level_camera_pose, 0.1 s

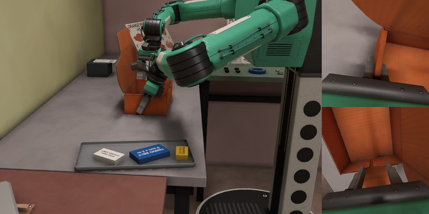R -36 377 1503, -4 100 -1, -99 -4 12, 51. L -72 444 1273, -43 90 4, 10 0 99, 9. Base. Camera 465, 0 32 95, 100 -1 0
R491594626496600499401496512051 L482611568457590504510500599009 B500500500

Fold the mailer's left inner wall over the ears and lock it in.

R493590627498600499403498522051 L481616568453588505510500599000
